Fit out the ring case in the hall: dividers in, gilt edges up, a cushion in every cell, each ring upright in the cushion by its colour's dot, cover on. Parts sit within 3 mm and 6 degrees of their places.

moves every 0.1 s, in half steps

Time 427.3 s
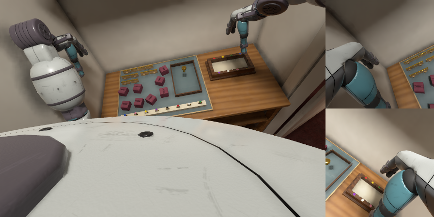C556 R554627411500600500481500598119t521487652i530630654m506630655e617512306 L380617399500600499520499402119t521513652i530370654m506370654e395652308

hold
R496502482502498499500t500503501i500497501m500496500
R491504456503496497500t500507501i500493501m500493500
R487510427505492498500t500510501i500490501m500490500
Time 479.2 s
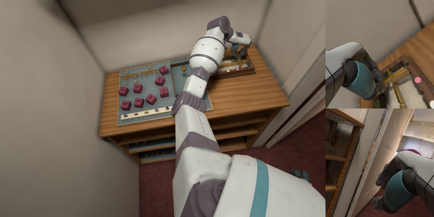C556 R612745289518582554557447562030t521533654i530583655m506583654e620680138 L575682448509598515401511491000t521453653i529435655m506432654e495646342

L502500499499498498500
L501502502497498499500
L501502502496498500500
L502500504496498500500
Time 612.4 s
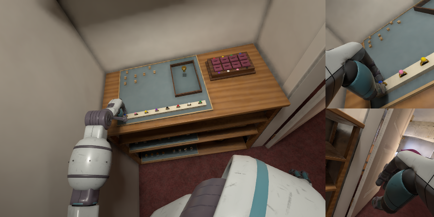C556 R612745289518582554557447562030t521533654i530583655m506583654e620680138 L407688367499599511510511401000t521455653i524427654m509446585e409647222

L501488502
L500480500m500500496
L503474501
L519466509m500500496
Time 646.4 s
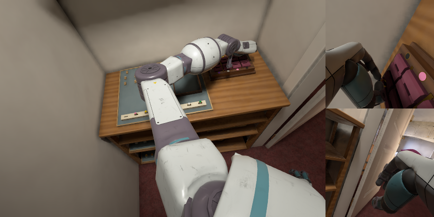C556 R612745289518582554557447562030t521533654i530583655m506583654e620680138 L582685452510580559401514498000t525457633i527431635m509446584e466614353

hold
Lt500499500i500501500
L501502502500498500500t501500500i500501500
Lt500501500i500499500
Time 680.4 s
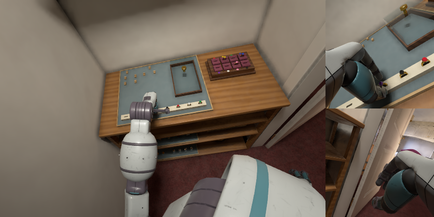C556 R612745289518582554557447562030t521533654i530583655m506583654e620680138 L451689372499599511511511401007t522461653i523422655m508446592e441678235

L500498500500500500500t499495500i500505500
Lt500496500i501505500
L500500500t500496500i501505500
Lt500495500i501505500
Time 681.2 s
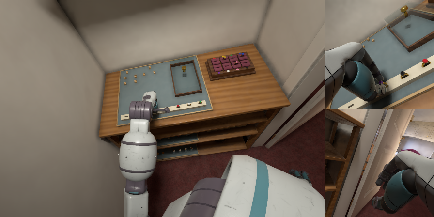C556 R612745289518582554557447562030t521533654i530583655m506583654e620680138 L451687372499599511511511401000t521456653i524428655m509446590e440677235

L503474501m500500496
L516468512m500500496
L537462525m500500496
L559452539m500500496
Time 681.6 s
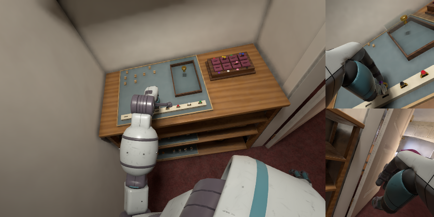C556 R612745289518582554557447562030t521533654i530583655m506583654e620680138 L456680376499599511511511401000t521456653i524428655m509446585e439677241

L572446549
L579452555499502503500m500500496
L582458557
L585466558500502500500
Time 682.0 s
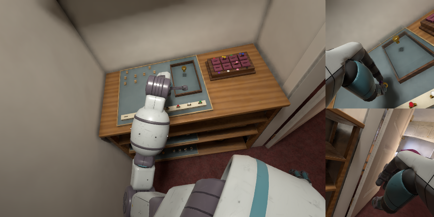C556 R612745289518582554557447562030t521533654i530583655m506583654e620680138 L473670387498599511510511401000t521456653i524428655m509445581e441677261

L590476559m500499498
L590486560
L591490562500502500500
L591496562
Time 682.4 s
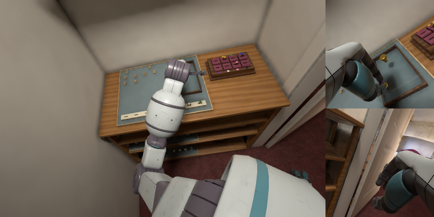C556 R612745289518582554557447562030t521533654i530583655m506583654e620680138 L493667400498599510509510401000t521456653i524428655m509444579e449677281

L590502560
L590506560
L592508560
L592512560500502500500
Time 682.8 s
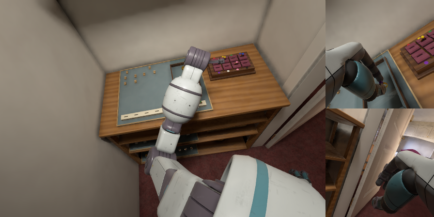C556 R612745289518582554557447562030t521533654i530583655m506583654e620680138 L512668413498599510509510401000t521456653i524428655m509444579e461676297

L590516560
L589522561
L588528559
L586530556
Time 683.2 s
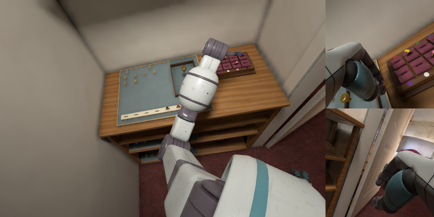C556 R612745289518582554557447562030t521533654i530583655m506583654e620680138 L531673426497600509508509401000t521456653i524428655m509444579e476674308

L581530554
L563530542
L543526527502502499500
L518516512
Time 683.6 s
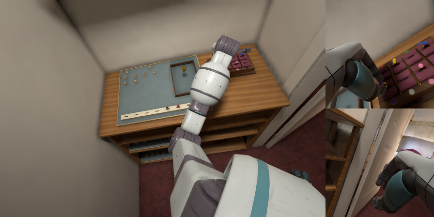C556 R612745289518582554557447562030t521533654i530583655m506583654e620680138 L543679434497600509508509401000t521456653i524428655m509444579e488673314

L505504502
hold
hold
L500502500
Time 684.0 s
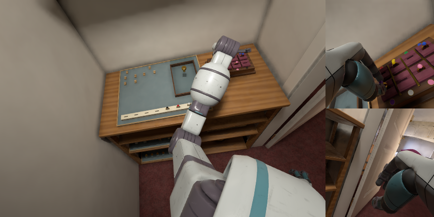C556 R612745289518582554557447562030t521533654i530583655m506583654e620680138 L543679434498599510507510401000t521456653i524428655m509444579e488673314

L500502500502498499500
L499502498503498501500
L500502496503498503500
L500502496505498502500
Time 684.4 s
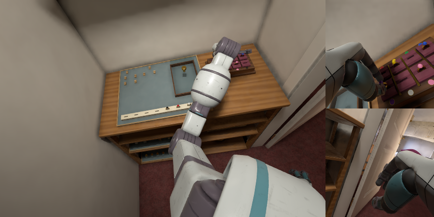C556 R612745289518582554557447562030t521533654i530583655m506583654e620680138 L543679434497599512509512401000t521456653i524428655m509444579e488673313

L501504497504498500500
L499504498504498500500
L499506498503498501500
L499510498
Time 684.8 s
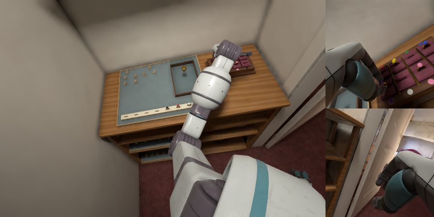C556 R612745289518582554557447562030t521533654i530583655m506583654e620680138 L543680433496599514510515402000t521456653i524428655m509444579e488674312

L500510500
L500510500
L500510500
L500510500
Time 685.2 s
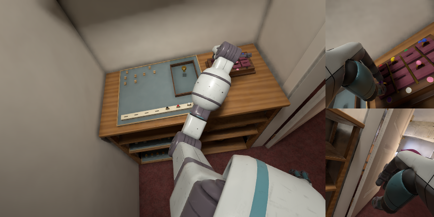C556 R612745289518582554557447562030t521533654i530583655m506583654e620680138 L543682433496599514510515402000t521456653i524428655m509444579e488675311

L500506500
L500504500
hold
hold
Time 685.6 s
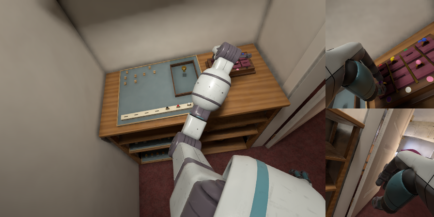C556 R612745289518582554557447562030t521533654i530583655m506583654e620680138 L543683433496599514510515402000t521456653i524428655m509444579e488675310

L501500502t501495499i501506499
Lt500498500i500502500
Lt500501500i500500499
Li500499500
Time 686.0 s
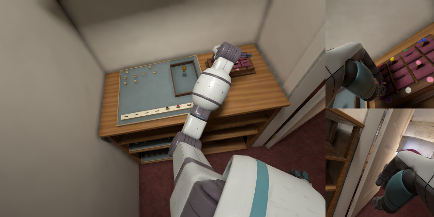C556 R612745289518582554557447562030t521533654i530583655m506583654e620680138 L543683433496599514510515402001t521457653i524427655m509444579e488675311

Lt500501500i500499500
Li500499500
Lt500503500i499497500
L497496499t500507500i499493500m500501503
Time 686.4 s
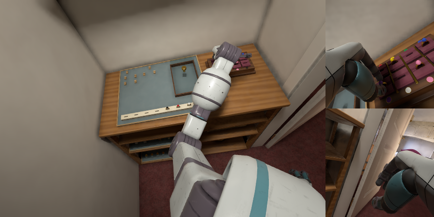C556 R612745289518582554557447562030t521533654i530583655m506583654e620680138 L543683433496599514510515402004t521458653i524424655m509444579e488675311

L493480494t500509500i499494500m500500505
L484462488t501505500m500503507
L459458468m500501508
L434466446t500499500m500499505e439506472
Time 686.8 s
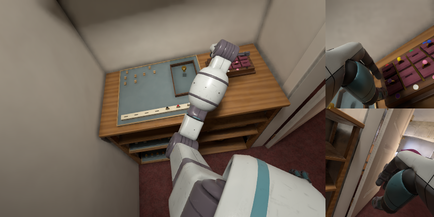C556 R612745289518582554557447562030t521533654i530583655m506583654e620680138 L537676429496599515510515402012t522465653i523419655m509447588e485675310

L418476434497500499500m500498505e425510459
L413482432m500500503e425510450
L413490432497500499500m500500503e428508442
L413494433
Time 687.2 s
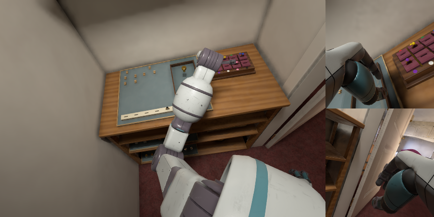C556 R612745289518582554557447562030t521533654i530583655m506583654e620680138 L519672414497599514510515402011t521464653i523419655m509446592e469677299

L413496432
L412500430496500500500
L412502430
L413504432
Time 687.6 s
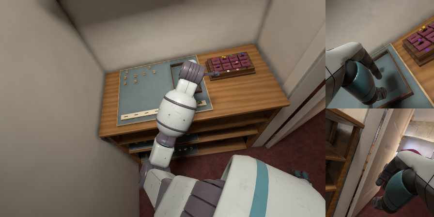C556 R612745289518582554557447562030t521533654i530583655m506583654e620680138 L500672400498599513510513401012t521464653i523419655m509445592e454678284

L413508432497498499500
L413514432
L415520433
L418524434
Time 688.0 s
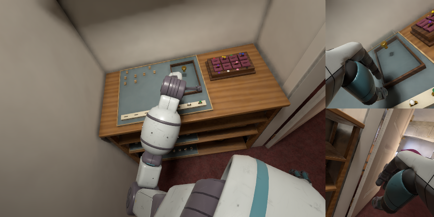C556 R612745289518582554557447562030t521533654i530583655m506583654e620680138 L482675385498599513511513401012t521464653i523419655m509445592e444678264

L419530435497500499500
L424532442
L440530454
L462522469
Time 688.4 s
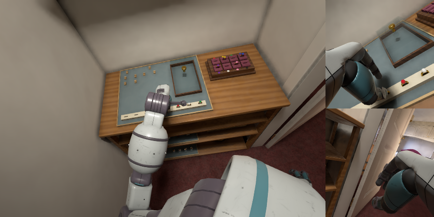C556 R612745289518582554557447562030t521533654i530583655m506583654e620680138 L468681374499599512510512401012t521464653i523419655m509445592e438677244

L482514484
hold
hold
hold
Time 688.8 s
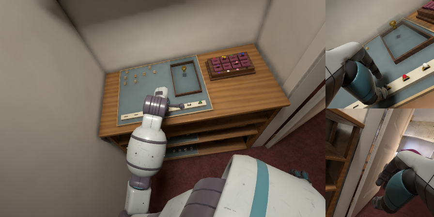C556 R612745289518582554557447562030t521533654i530583655m506583654e620680138 L466682373499599512511512401012t521464653i523419655m509445592e438676240

L500516504
L499530507
L498534505
L499528503
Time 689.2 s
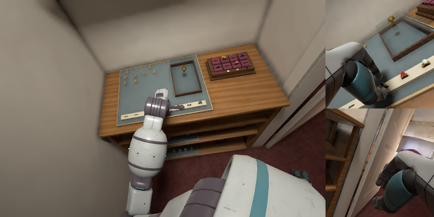C556 R612745289518582554557447562030t521533654i530583655m506583654e620680138 L466687374499599511511511401012t521464653i523419655m509445592e439677239

L500516500
hold
hold
hold
Lt500497500i500504500
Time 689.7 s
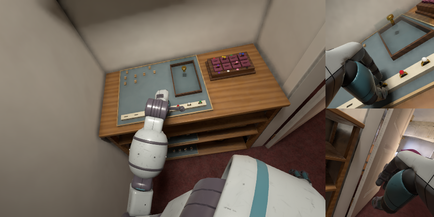C556 R612745289518582554557447562030t521533654i530583655m506583654e620680138 L466689374499599511511512401011t521464653i523419655m509445592e440677238

Lt500496500i501506500
Lt500496500i501506500
Lt500496500i501506500
Lt500496500i501506500
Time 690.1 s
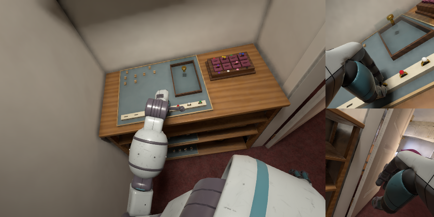C556 R612745289518582554557447562030t521533654i530583655m506583654e620680138 L466689374499599511511512401003t521459653i524427655m509445592e440677238

Lt500496500i501506500
Lt500501500i500502500
Lt500497499i500504498
L500496500t501493498i501507497m500500496
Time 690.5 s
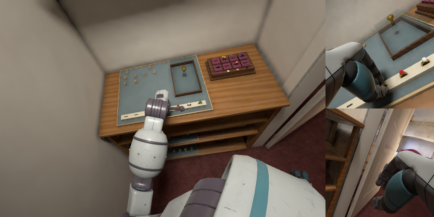C556 R612745289518582554557447562030t521533654i530583655m506583654e620680138 L466689374499599511511512401001t521459653i524430655m509445592e440677238

L500488500t501491497i501507497
L500480500i501507498m500500496
L503474501t501492498m500500496
L518464512m500500496
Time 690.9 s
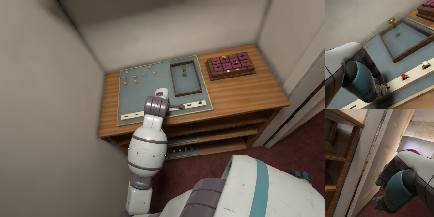C556 R612745289518582554557447562030t521533654i530583655m506583654e620680138 L467684374499599512511512401000t521457653i524430655m509445586e439677240

L537456523m500500496
L556446532498502501500
L572438538m500500496
L581440545
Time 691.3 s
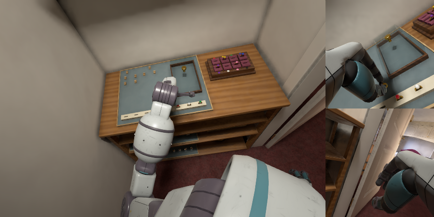C556 R612745289518582554557447562030t521533654i530583655m506583654e620680138 L479672381498599511510511401000t521457653i524430655m509445582e440677256

L587454549m500500496
L593472551e533496604
L596486554
L596494554498502501500
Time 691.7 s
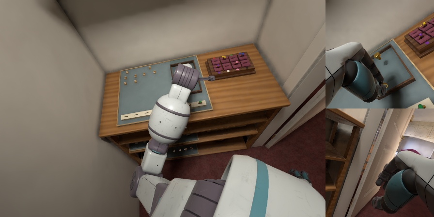C556 R612745289518582554557447562030t521533654i530583655m506583654e620680138 L499667392498599511510511401000t521457653i524430655m509445579e447677277

L598498553
L598500553
L599500555
L598498553
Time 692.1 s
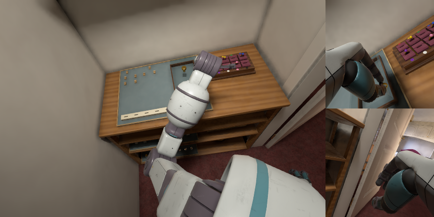C556 R612745289518582554557447562030t521533654i530583655m506583654e620680138 L520667404498600509509510401000t521457653i524430655m509445579e461677295

L598498553
L598500553502502499500
L598500553
L598500553500502500500
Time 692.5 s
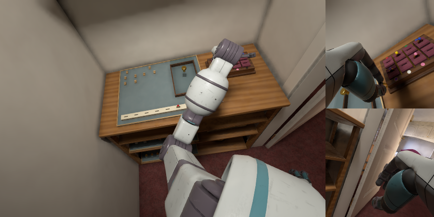C556 R612745289518582554557447562030t521533654i530583655m506583654e620680138 L541667415497600509509510401000t521457653i524430655m509445579e478675308

L598500553
L597500555
L596500554e575476545
L598504553
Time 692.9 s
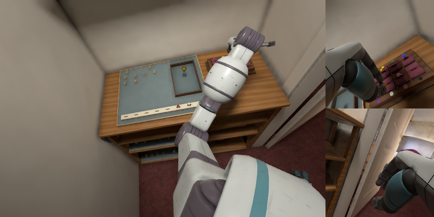C556 R612745289518582554557447562030t521533654i530583655m506583654e620680138 L562667426497600509508509401000t521457653i524430655m509445579e495670319

L595512552502502499500
L587532547
L575550541
L552556529
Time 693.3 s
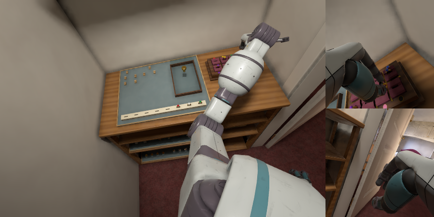C556 R612745289518582554557447562030t521533654i530583655m506583654e620680138 L579674436497600508507508401000t521457653i524430655m509445579e511665325

L531546517
L510526507502500499500
L502512499
hold
